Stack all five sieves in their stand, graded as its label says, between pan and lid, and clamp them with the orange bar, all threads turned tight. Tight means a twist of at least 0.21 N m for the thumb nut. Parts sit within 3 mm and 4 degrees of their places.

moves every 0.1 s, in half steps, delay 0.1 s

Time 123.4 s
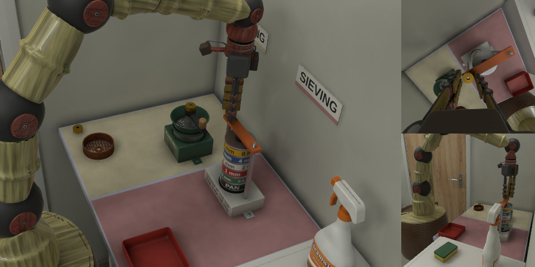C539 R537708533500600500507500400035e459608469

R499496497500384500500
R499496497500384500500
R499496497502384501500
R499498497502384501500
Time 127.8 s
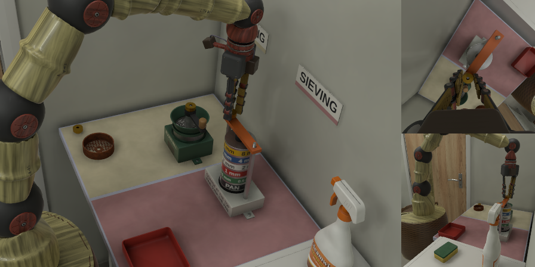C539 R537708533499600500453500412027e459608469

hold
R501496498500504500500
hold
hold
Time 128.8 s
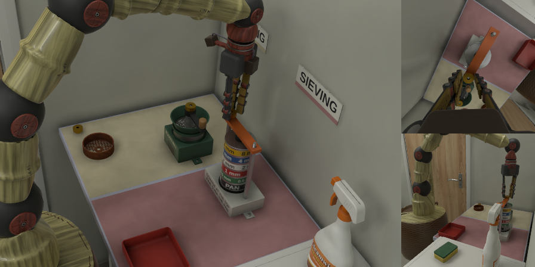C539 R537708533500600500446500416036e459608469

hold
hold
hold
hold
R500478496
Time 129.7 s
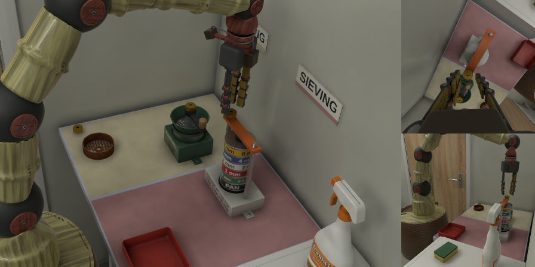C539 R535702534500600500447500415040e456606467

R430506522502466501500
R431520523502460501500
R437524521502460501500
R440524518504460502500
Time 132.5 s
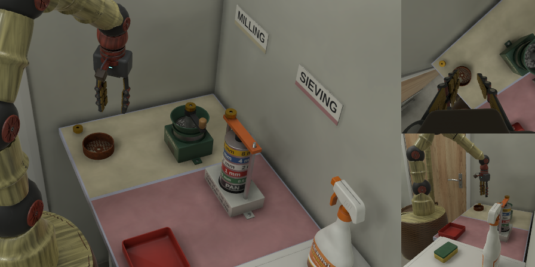C539 R456732561496599510599505485048e432606470

R442522518505460498500
R440522518505460498500
R437524519505460498500
R435526520503462497500
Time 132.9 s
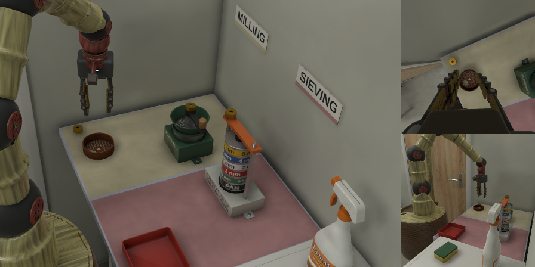C539 R444737566496599512599503514048e430607473

R436530522503466497500
R447536523503480499500
R462540518502492501500
R479534513
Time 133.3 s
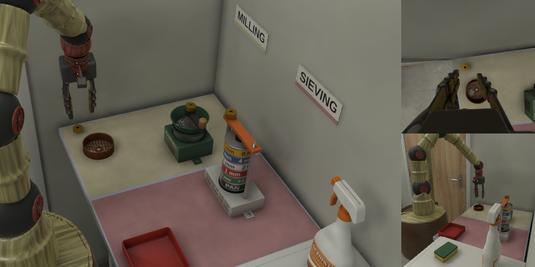C539 R431744571495599512593500536048e426610480

R491522507
R497508501
hold
hold
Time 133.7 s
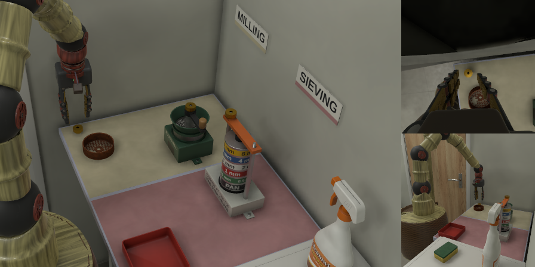C539 R428750573495599512593500537048e426613484

hold
R498518499
R497538501
R497550501
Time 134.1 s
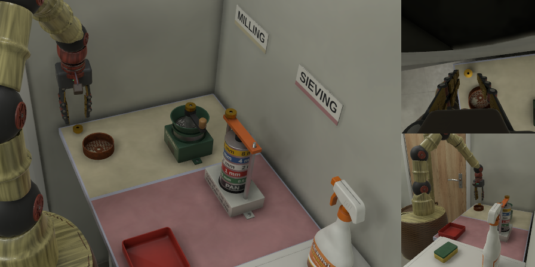C539 R428751573495599513593500537048e426613485

R500544500503500499474
R500532496
R500518496
R499506497
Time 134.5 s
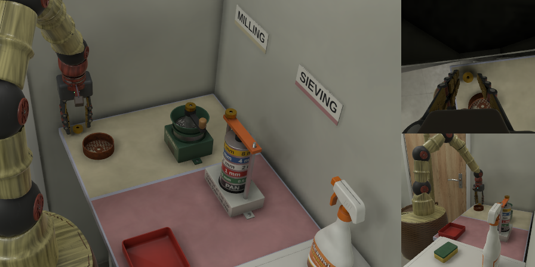C539 R428761573495599513593500536048e426617490

hold
hold
hold
hold
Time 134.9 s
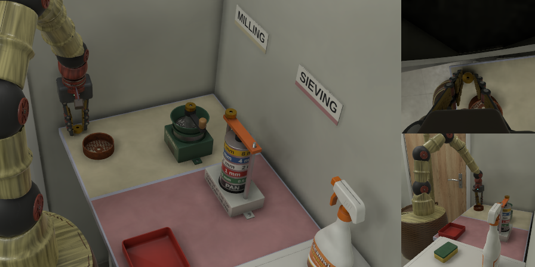C539 R427763573495599513593500536028e426618491

hold
R499478497
R502458494
R522444485
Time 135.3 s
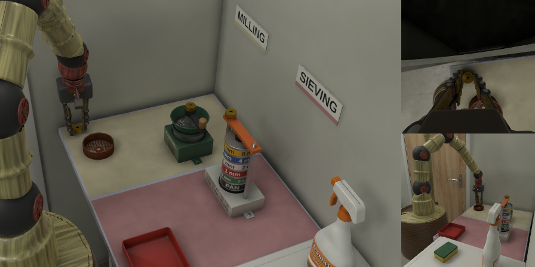C539 R427762573495599513593500536027e426617490

R542444473498498499500
R567448461498494499500
R582454452498488499500
R588456447497486497500
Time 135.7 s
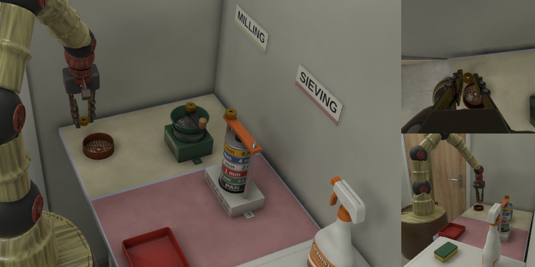C539 R436751569495599513592500538027e429612482

R588456447498484495500
R588456447496484494500
R588456447495484496500
R588456447495482496500
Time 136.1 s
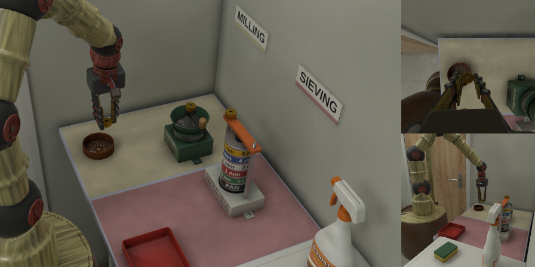C539 R454742558495599512587498549027e433608471

R591458446497480497500
R591456446497480497500
R591454446496482494500
R588456447496482494500
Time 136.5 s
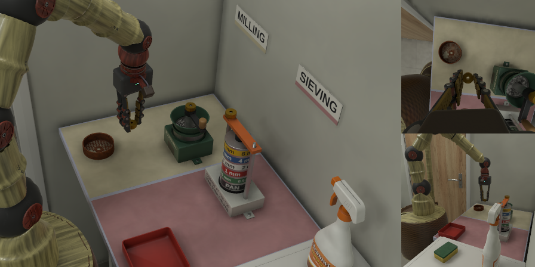C539 R473733548495599510580498560027e436605464

R588458447495480496500
R590456448495480496500
R592454448495480496500
R591456446495480496500
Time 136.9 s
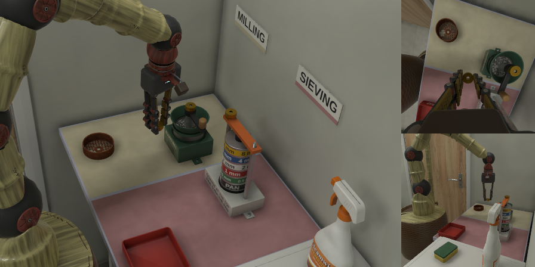C539 R492725537497600507571497571027e439604460

R591456446495480496500
R588456447497480497500
R590456448497482497500
R591456446497482497500
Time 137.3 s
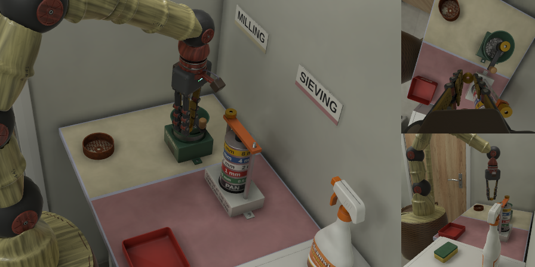C539 R511716527498600504560498580027e443603458

R591456446495482496500
R590456448495484496500
R589456449496486498500
R587458450496486498500
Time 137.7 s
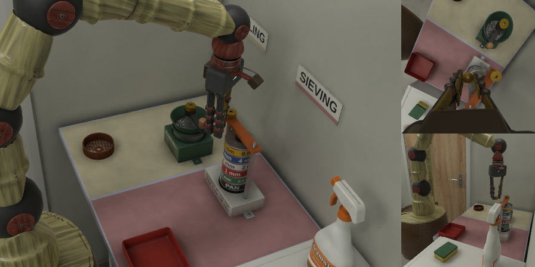C539 R530707516499600502549499587027e449603457

R580464452498488499500
R561482461499494497500
R542498473499498497500
R519510486
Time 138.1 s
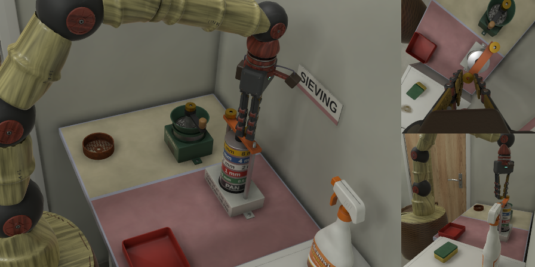C539 R547701507499600501542500591027e457605457

R506512496
R498508499
hold
hold
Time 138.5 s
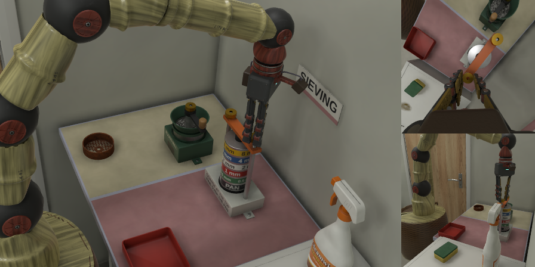C539 R550704505500600500542500591027e459606458

hold
R502502496500484500500
R503506497500470500500
R503508499500462500500
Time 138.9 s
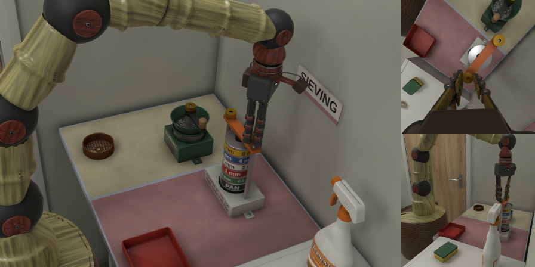C539 R550704505500600500535500594027e460606458

R501504498502462501500
R499504497500462500500
R499506497500462500500
R499508497500462500500
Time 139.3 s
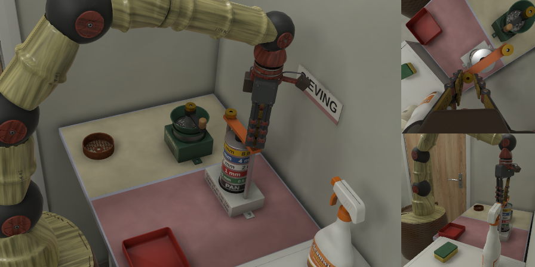C539 R550706505500600500508500600027e461607458

R499504497502462501500
R501500498501462498500
R499500497501464498500
R499500497500476500500
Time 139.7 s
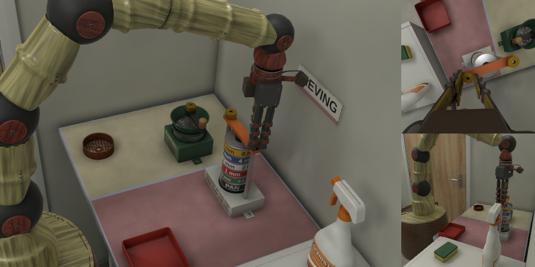C539 R550707505500600500481500598028e461607459

hold
hold
R501500498501546498500
R499500497501592498500
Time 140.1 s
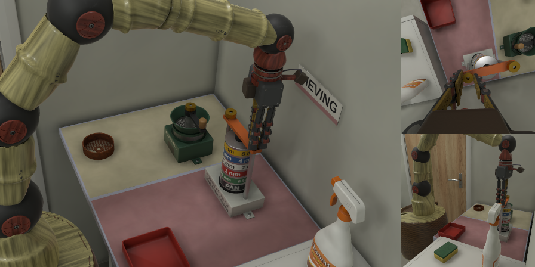C539 R550707505500600500477500597027e461607459

R499500497500616500500
R500500496500618500500
R500500496500618500500
R498500495500618500500
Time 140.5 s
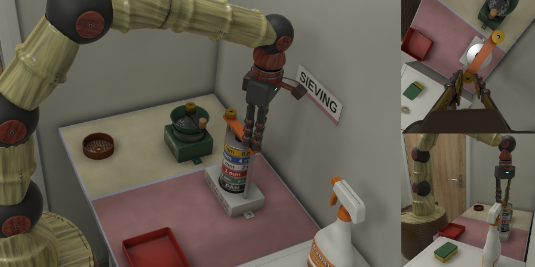C539 R550707505500600500554500584027e461607458

R498500495500618500500
R498500495500618500500
R498500495500618500500
R498500495500618500500
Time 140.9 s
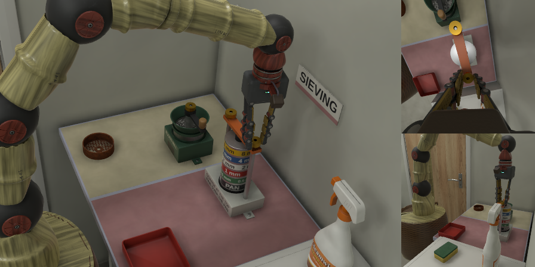C539 R550707505500600501599500516027e460607458

R498500495499618502500
R498500495499618502500
R497500497500618500500
R497500497498618499500
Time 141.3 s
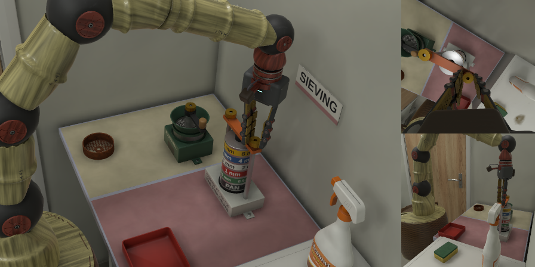C539 R550707505500600501578500438027e461607458

R497500497499618502500
R497500497499618502500
R497500497500618500500
R497500497500618500500
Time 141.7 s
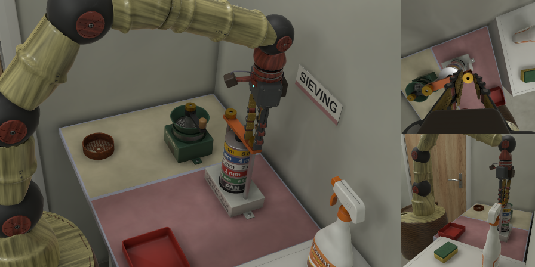C539 R550707505500600500506500400027e461607458

R497500497500618500500
R497500497500616500500
R497500497500616500500
R497500497499618502500
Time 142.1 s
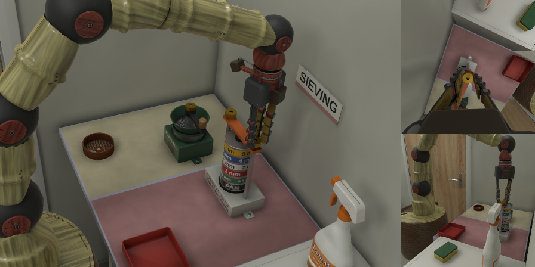C539 R550707505500600501430501428027e460607458

R499500497499618502500
R499500497500618500500
R499500497498618499500
R499500497499616502510
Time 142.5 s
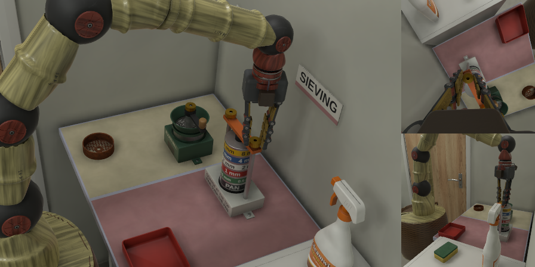C539 R550707505500600501400500505027e460607458

R499500497500616500509
R499500497500610500500
R500500496500572500500
hold
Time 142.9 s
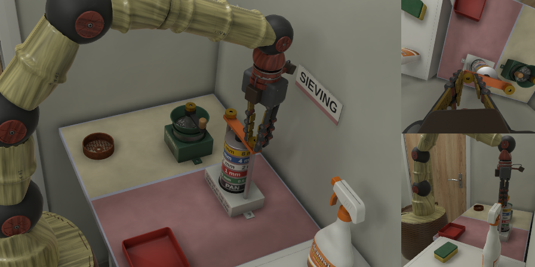C539 R550707505500600501432499574029e461607458

R499496497
hold
hold
hold
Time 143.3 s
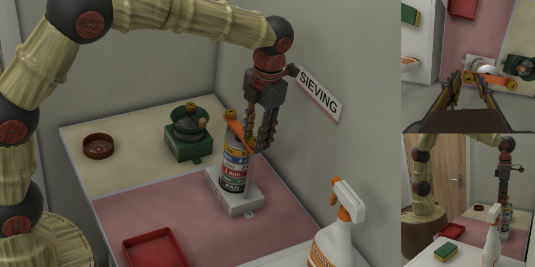C539 R550708505500600501436500577036e461607458

R499496497500454500500
R499496497500408500500
R499496497500386500500
R498498499500384500500
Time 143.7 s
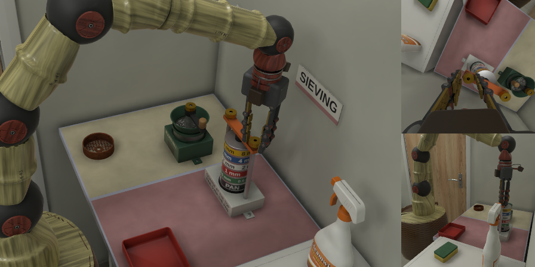C539 R550707505500600500410500544036e461607458

R498498499500384500500
R499498497500384500500
R499496497502384501500
R499496497502384501500
